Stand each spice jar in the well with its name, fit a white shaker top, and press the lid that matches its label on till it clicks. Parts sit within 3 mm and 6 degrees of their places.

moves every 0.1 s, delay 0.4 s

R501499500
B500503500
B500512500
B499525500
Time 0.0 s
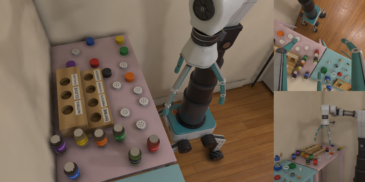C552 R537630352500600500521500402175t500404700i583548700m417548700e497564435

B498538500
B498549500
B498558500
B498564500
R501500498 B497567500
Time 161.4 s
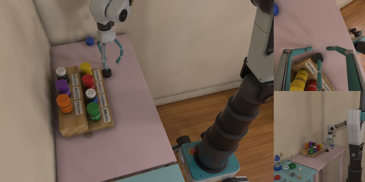C552 R468691446500600500570499429058t500464700i531518699m469518699e534586501

R510502505
R514502507
R515502507
R513499506m502501501
R508496503
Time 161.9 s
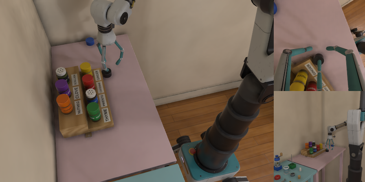C552 R468692447499600500570500429059t500464700i531518699m468518699e535586501

R504492500m503501501
R501489495m503501501
R498488489m501500500
R495490484
R493495477
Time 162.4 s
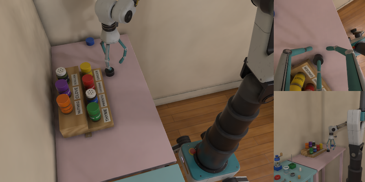C552 R471691449500600500570500428059t500464700i531518699m468518700e538586504

R491498474
R493499478
hold
hold
hold
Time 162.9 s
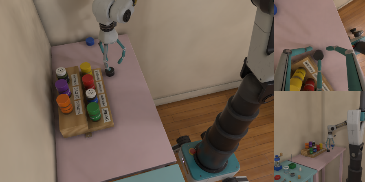C552 R469689443500600500570500429059t500464700i531518699m469518700e534586501

hold
R500506499
R500512499e497502497
R500518499
R500518499t500503500i498498500m503498500
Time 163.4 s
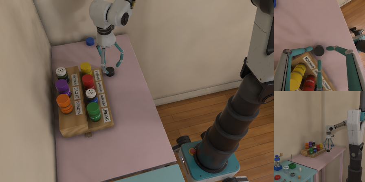C552 R468689439500600500570500429059t500464700i531518699m469518700e532587499

R501515499t500509500i493496500m508495500
R501509499t500503500i499499500m502499500
Rt500513497i484491496m516490495
Rt500503500i498499500m503498500
R502500499t500499500i501501500m499500500
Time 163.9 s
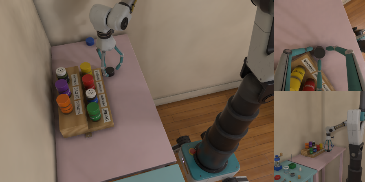C552 R467695439500600500570500429052t500468700i528516699m472516700e530588497

Rt500517495i479488493m521488493
Rt500535487i457475480m543475479
Rt500546479i445468468m556468467
R501493499t500544481
R500482499i446466469
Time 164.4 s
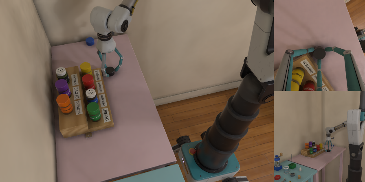C552 R467696439500600500570500429041t500473699i524514699m477513699e530589497

R498465498t500541483i446465468
R494449495
R488438491499500499500
R481435486e490481494
R471438481e481482485
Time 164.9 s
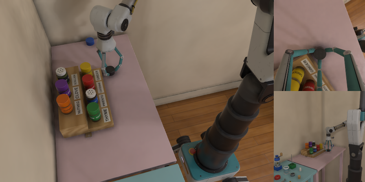C552 R467692439500600500570501429038t500476697i522515698m479513698e531587498

R462445475e473483476
R455456469499500499500e464486465
R449466465499500499500e459491456
R445475463
R442481462499500499500i447464468m555469468
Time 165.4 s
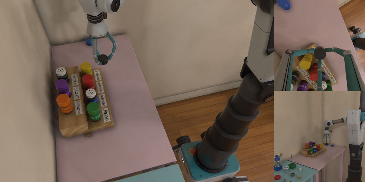C552 R458669434500600499570499429038t500476697i522515698m479513698e526580495

R443485463
R445488464
R454492469500500500500
R465496476e479500452
R478499484e487500467
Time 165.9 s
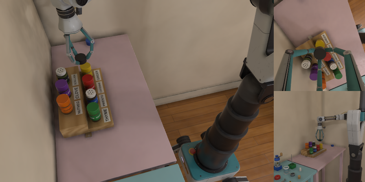C552 R436659421503600498570497429038t500476697i523514698m480514698e510578475

hold
hold
R500499499i445466468m553468468
hold
hold
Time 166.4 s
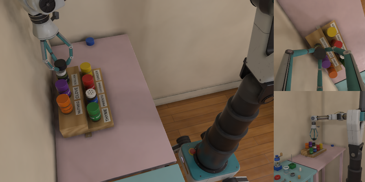C552 R422658412503600498570496428038t500476697i524514698m480514698e501578458

R501505498
R500511497501500501500
R500515497
R500516498
R501516499
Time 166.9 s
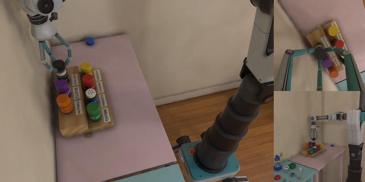C552 R421658412503600498570496429038t500476697i523514698m480514698e501578457

R502516499
R502515499
R502515499
R502516499
R502520499
